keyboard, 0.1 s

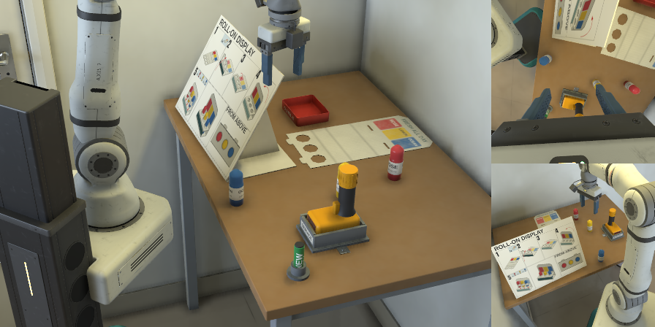R 78 712 1475, -1 100 -1, 79 1 62, 76. Base. Camera 1024, 0 54 84, 100 1 0

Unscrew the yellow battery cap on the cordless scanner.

> d12 f7 s13 e10 x4
